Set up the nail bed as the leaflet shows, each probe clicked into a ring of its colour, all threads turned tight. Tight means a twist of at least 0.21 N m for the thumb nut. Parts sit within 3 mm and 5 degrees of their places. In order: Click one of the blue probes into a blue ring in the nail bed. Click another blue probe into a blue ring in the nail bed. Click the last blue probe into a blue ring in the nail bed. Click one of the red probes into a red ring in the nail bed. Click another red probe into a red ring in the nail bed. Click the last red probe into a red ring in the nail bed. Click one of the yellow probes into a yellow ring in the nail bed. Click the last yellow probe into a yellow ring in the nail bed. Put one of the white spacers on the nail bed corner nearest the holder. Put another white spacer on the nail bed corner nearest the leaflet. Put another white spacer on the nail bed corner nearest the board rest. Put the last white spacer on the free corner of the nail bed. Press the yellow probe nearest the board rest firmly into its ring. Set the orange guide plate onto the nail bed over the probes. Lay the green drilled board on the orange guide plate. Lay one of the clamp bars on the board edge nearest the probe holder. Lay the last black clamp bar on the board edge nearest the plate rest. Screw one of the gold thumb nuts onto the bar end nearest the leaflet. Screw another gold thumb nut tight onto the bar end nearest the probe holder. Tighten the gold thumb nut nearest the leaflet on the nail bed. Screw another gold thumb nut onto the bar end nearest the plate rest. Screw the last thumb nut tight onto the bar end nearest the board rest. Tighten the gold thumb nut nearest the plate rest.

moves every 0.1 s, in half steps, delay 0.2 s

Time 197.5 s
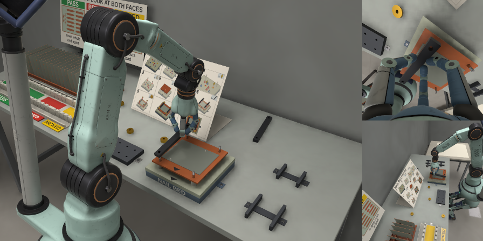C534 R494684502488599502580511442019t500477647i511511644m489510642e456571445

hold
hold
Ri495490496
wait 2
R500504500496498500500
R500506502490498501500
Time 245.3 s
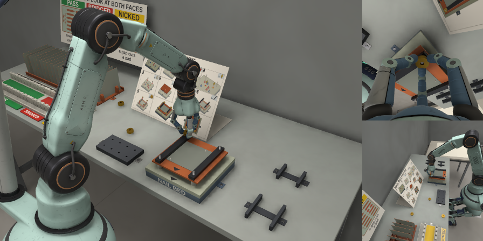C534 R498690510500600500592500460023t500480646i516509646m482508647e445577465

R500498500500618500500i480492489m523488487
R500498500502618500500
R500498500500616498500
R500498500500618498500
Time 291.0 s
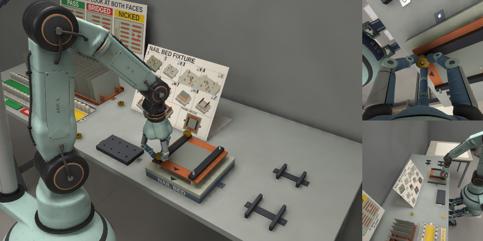C534 R475690479500600500599500488022t500481646i517507646m487512645e423566446

hold
hold
R500498502500532498500t500528483m528474474
R500498502500558498500
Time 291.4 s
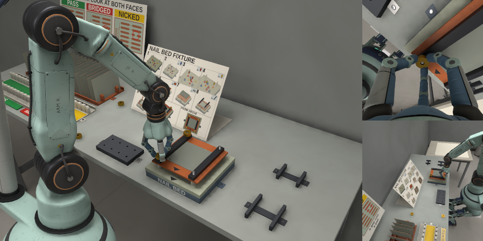C534 R475690479500600500595500469021t500481645i517507646m487512645e423566446

R500498502500544500500
Ri462484470m528472473
hold
hold
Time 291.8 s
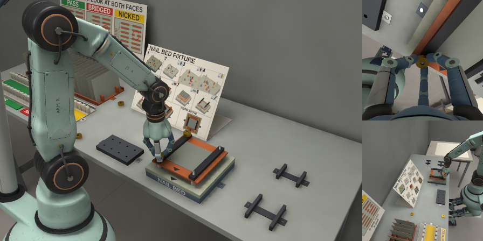C534 R475690479500600500584500445021t500481645i518507646m487512645e423566446

R500498502500526500500i461485470m527471473
R500498502500544500500
R500498502500532500500
Rt501528483m527470473
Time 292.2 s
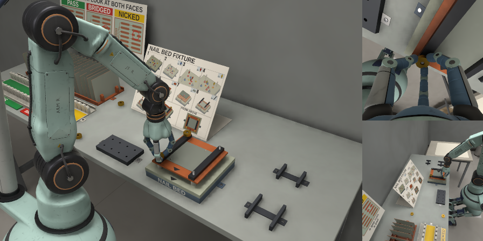C534 R475690479500600499579500439021t500481645i517507646m487512645e423566446

hold
hold
R500498502500526498500t501528483i461486471m526469473
R500498502500546498500
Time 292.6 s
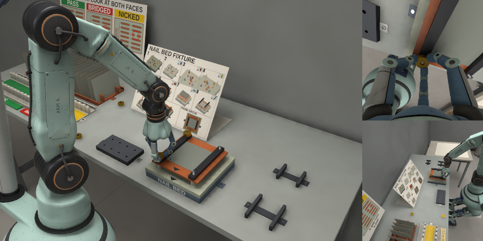C534 R475690479500600499570500429021t500481645i517508646m487512645e423566446

R500498502500534500500
hold
Rt501528483m525468473
hold
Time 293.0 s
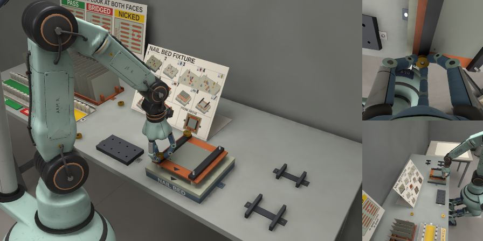C534 R475690479500600499555499416021t500481645i516509646m487512645e423566446

Rt501522488i469488480m523475479
R501498504500504500500t500508497i488496495m508492495
Rt500499500i501500500m499500500
Rt500497500i502502500m497501500
Rt500495500i504502500m496501500
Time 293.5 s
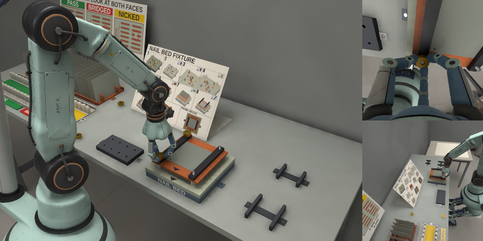C534 R475690479500600499554499416022t500481645i517509646m487513645e423566446

R500500500i503502500
Rt500498500
Rt500501500m499499500
Rt500501500
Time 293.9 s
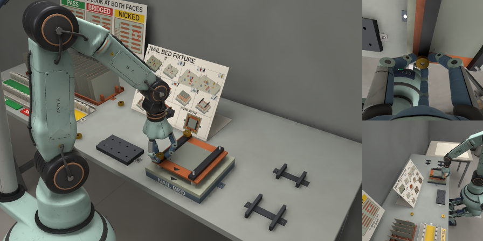C534 R475690479500600499553499415031t500476646i520511646m483515646e423566446

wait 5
R500500500500498500500
R500498500500494500500
R500488500500480500500
R502478502500464500500
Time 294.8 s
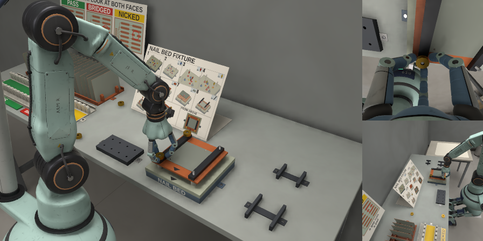C534 R475690479500600499554499416031t500476646i521512647m482514646e423566446

R512470518500454500500t500499500i502501500m497500500
R528470538500452500500t500498501i502502500m496500501
R545482558500454500500t500497501
R555496573500456502500m497499501
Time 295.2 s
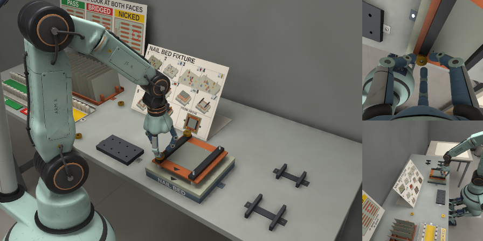C534 R477685482501600500575499433033t500476646i522512647m481514646e421566445

R559500580500456502500
R561500580500454500500
R559502578502454498500m499500500
R554506569502456500500
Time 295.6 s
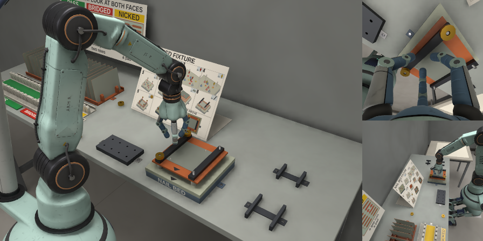C534 R489684498500600499593500462037t500474647i523513647m478513647e432569453

R534518547502454500500
R516530520502454498500
R503528504500454498500
R500520500500458500500
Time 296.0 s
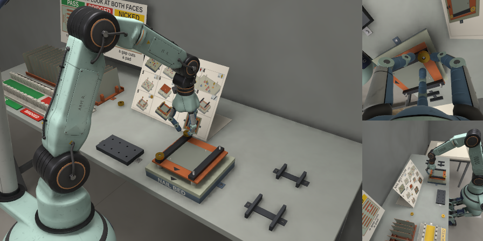C534 R498686510499600500600501496037t500474647i523513647m477513647e443575463

R500510500500474500500
hold
hold
hold
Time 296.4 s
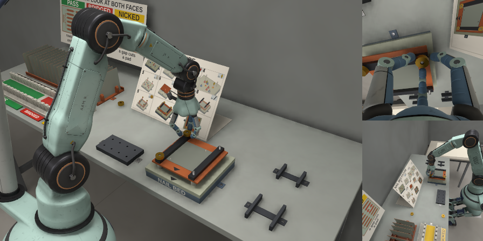C534 R498690510500600499598500521037t500474647i523513647m477513647e445576465

hold
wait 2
R500500500500486500500
R500500502500472500500
R498500502500478500500
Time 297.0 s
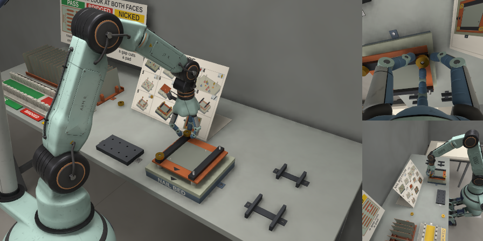C534 R498690510500600499598500522037t500474647i523513647m477513647e444576465

hold
R500500500
hold
Rt500505500i496497500m505497500
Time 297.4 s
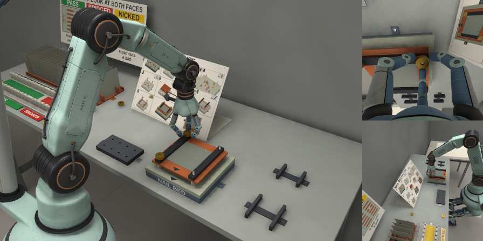C534 R498690510500600499594500534037t500474647i523513647m477513647e444576465

hold
Rt500505500i496497500
Rt500505500i495498500m505497500
Rt500505500i495498500m505497500
Rt500500499i495498500m501499500
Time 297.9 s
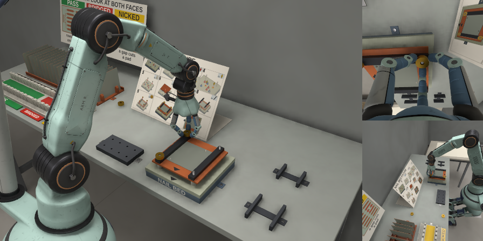C534 R498690510500600499594500534028t500478647i519511647m481511647e444576465

Rt500511495i486492493m515491492
Rt500523487i473484481m528483480
Rt500531481i464479469m537478468
Ri465480470m536479469
R500498500500504500500i466481471m536479470
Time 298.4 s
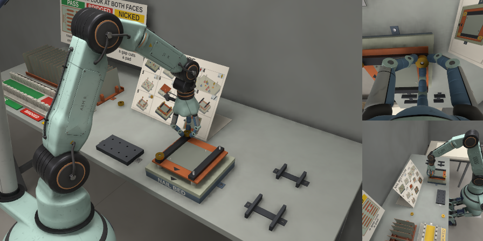C534 R498690511500600499594500534023t500480646i517509647m483510647e444576465

R500498498500528500500
R500498500500552500500i465483472
R500498500502562500500
R500500500502566500500i463485472m533476471
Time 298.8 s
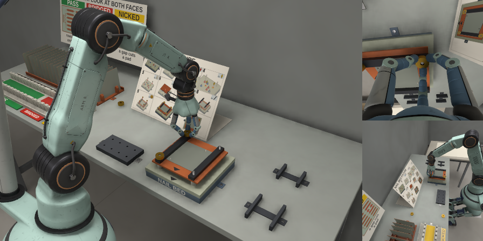C534 R498690510500600499597500525021t500482645i517507646m485511646e444577465

R500500500500564500500
R500500500500560498500t500528483i462486472m532474471
R500500500500538498500
R500498500500514500500
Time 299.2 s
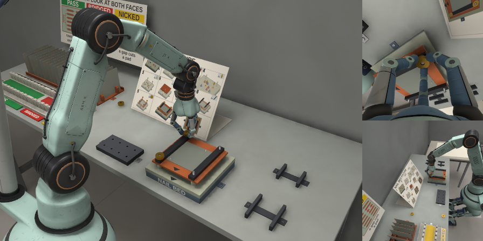C534 R498690510500600500598500478021t500482645i518506646m486512646e445577465

Ri461487471m532473471
hold
hold
hold
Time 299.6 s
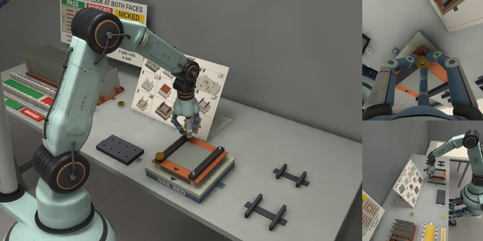C534 R498690510500600500593500463022t500482645i518506646m486512646e444576465

R500500502500532500500m531473471
R500500502500558500500
R500500502500544500500i466480472
R500500502500518500500
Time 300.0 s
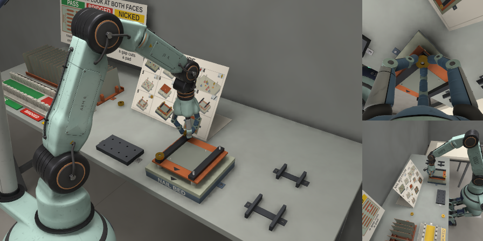C534 R498690510500600500589500455021t500482645i514511646m486512646e445577465

hold
Rm530472471
R500500502500506500500
R500500502500524500500
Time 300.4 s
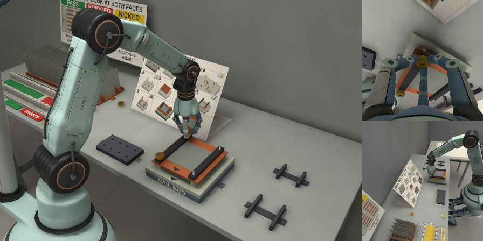C534 R498690510500600500579500439021t500481645i515511646m486512646e445577465

R500500502500542500500
R500500502500532500500
hold
Ri466481472m529471471
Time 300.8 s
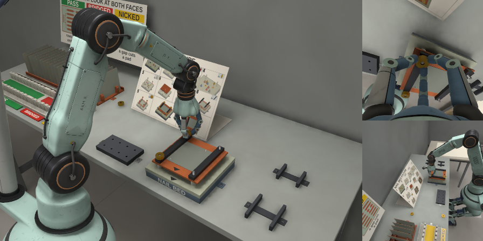C534 R498690510500600499568500427021t500481645i515511646m486512646e445577465

hold
R500500502500506500500
R500500502500526498500
R500500502500542498500m528470471
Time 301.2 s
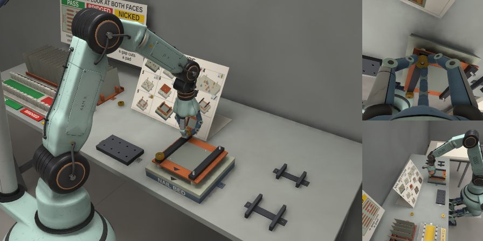C534 R498690510500600499565500424021t500481645i515510646m486512646e445577465

R500498502500532500500
R501498504500514500500
R501500504
Rm526469471
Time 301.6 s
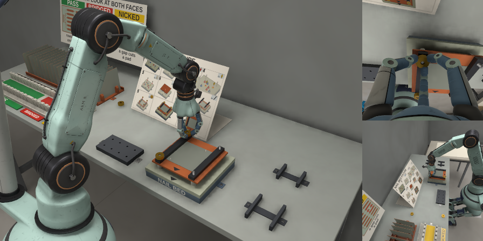C534 R498690510500600499548500412021t500481646i517509646m487512646e444576465

R501500504500506500500
R501500504500526500500
R501498504500544500500t501529482m526468471
R501498504500534500500
Rt501529483i465484473
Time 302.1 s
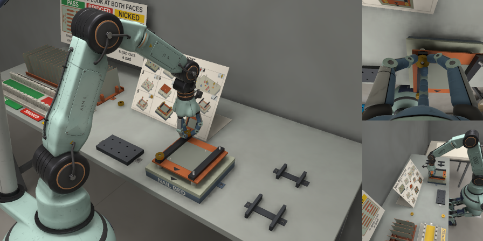C534 R498690510500600499541499409021t500481646i517509646m487512646e445577465

Rt501529482m525467471
hold
R501500504502506498500t501529482m524466471
R501500504502518498500
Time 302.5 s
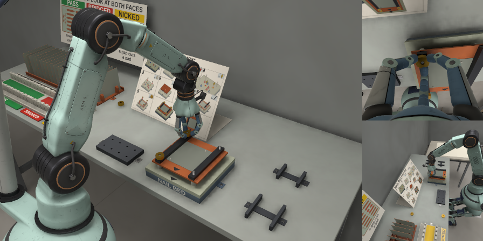C534 R498690510500600499529499404021t500481646i517508646m488512646e445577465

R501498504500530500500
R501498504500524500500
R501500504500512500500t501530482i464486473m523465471
Rt501529482m523464471
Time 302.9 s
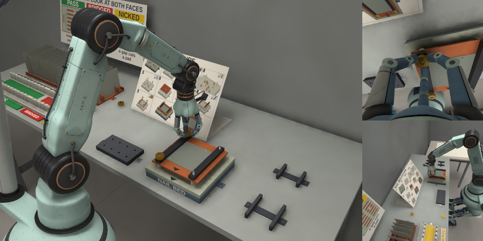C534 R498690510500600500517500401021t500481646i517508646m488512645e444576465

Rt501530482
R501498504500506500500t501530482m522464471
R501498504500518500500t501530482i464487474m522463471
R501500504500530500500t501530482
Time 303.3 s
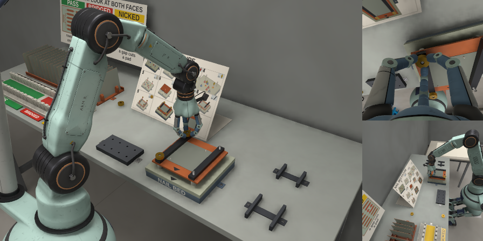C534 R498690510500600500515500401021t500481646i517508646m488512645e444576465

R501500504500524500500t502530482i464487474
Rt502530482
Rt502530482
Rt502530482
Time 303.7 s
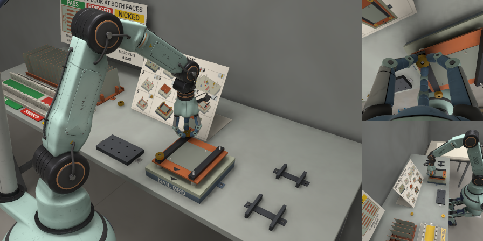C534 R498690510500600500502500400021t500481646i517508646m488512645e445576465

Rt501523488i471490482m519469479
Rt500508497i489496496m508490495
Rt500499500i501500500m499500500
Rt500497500i502502500m497501500
R502500502t500495500i503502500m495501500
R500500500500502500500t500493500i505504500m491500500
R500500500t500496500i504504500m491500500
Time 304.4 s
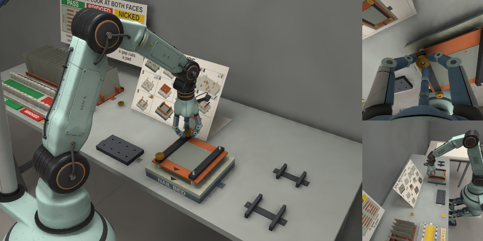C534 R498690510500600500501500400027t500478646i519509646m486516646e445577465

Rm492498500
Rm496498500
Rm499498500
hold
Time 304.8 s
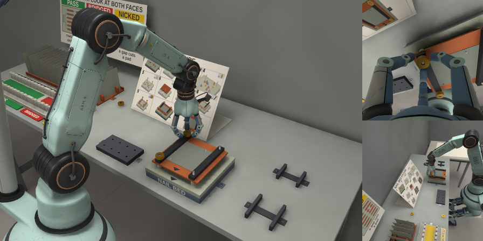C534 R498690510500600500500500400038t500473646i523513646m477515646e445577465

hold
Rt500498500i501501500m499501500
hold
R500496500
R500488500
R496472501500492500500
R492450503500478500500
R467452508500462500500
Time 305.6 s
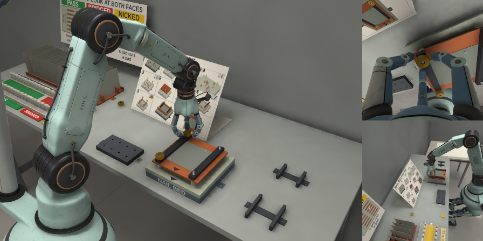C534 R498689510500600500500500400041t500471646i525514646m475514646e444576464

R429476517500446500500
R402502526500438500500
R398514528500438500500
R400518526500442502500
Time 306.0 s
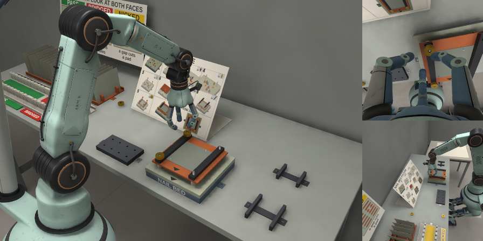C534 R490681512500600500527500404041t500471646i525514646m475515646e437572461

R400520526500444502500
R398520526500444502500
R396520527500442502500
R398520528500442502500
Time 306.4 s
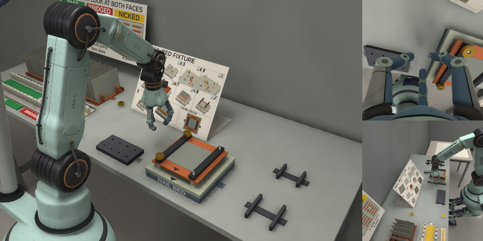C534 R468685518501600500566499425041t500471646i525514646m475515646e431570459

R398520528502442502500
R396520527502442502500
R396520527500444502500
R400520526500444502500
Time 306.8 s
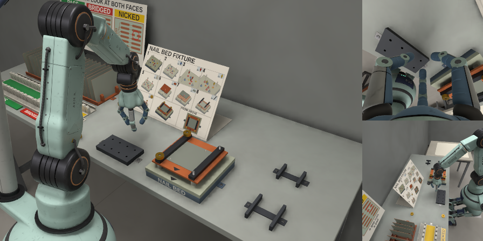C534 R446689524501600500592499460041t500471646i525514646m475515646e427570460

R398520528500442502500
R398520528500444502500
R398522528500444502500
R398522526500444502500
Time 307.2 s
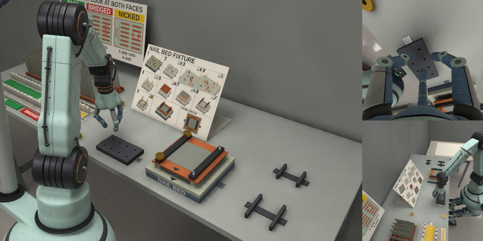C534 R424693530501600500600499502041t500471646i525514646m475515646e424572466

R398520528500442502500
R400520526500444502500
R410520525502448502500
R435524518502462502500
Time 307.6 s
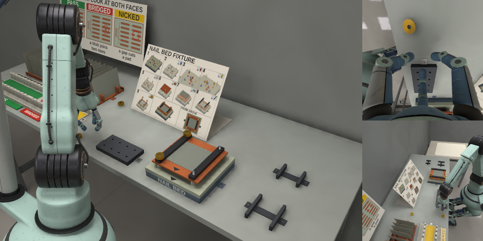C534 R401698536501600499590499544041t500471646i525514646m475515646e417575475

R469528508500480502500
R494524501
R502512500
hold
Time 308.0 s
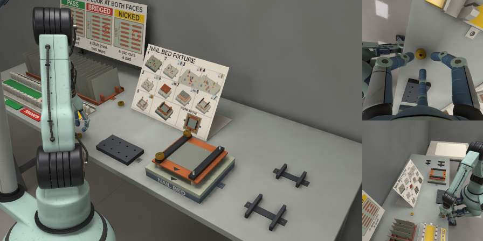C534 R387703539501600500574500568041t500471646i525514646m475515646e411579482

hold
hold
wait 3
R498506498500494500500
R497512496500488500500
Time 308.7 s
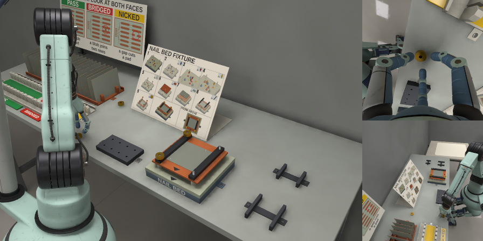C534 R387704540500600500574500568041t500471646i525514646m475515646e411580483

R497520496502484500500
R497524496502484502500
R499522496500490502500
R500518498
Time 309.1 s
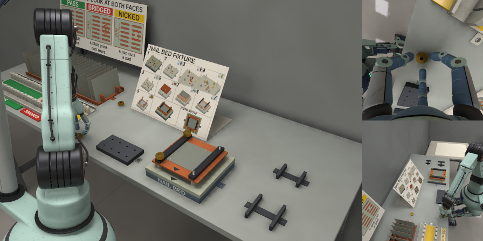C534 R387707539500600500568500573041t500471646i525514646m475515646e411580484

R500510500
hold
hold
Rt500504500i496498500m503498500
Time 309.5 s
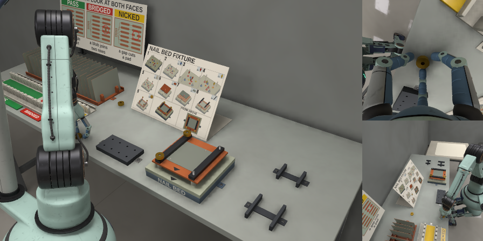C534 R387711538499600500565500576041t500471646i525514646m475515646e410582486

hold
Ri496498500
Rt500504500i496498500m503498500
Ri496498500m503498500
Rt500504500i496498500m503498500
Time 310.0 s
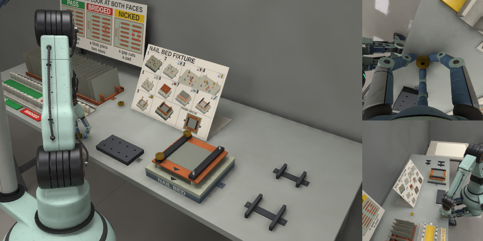C534 R387711538499600500565500576034t500475646i521512646m478513646e410582486

Rt500504500i496497500m503498500
Ri496497500m503498500
Rt500499500i499499499m501500500
Rt500507497i489494494m510494495
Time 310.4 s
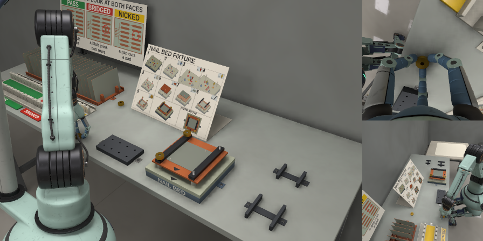C534 R387711538499600500565500576027t500479646i518510647m481511646e410582486

Rt500515493i480489488m519489489
Rt500521489i474485483m525486484
R500498500t500518491i478488487m522488487
R502488498500498500500t500513494i484491491m517491491
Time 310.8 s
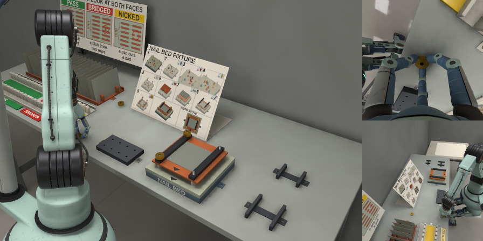C534 R387711538499600500565500576023t500480646i516509646m482510646e410582486

R511478493500492500500m518490491
R535474476500480500500
R562474457500468498500
R579474445500460498500
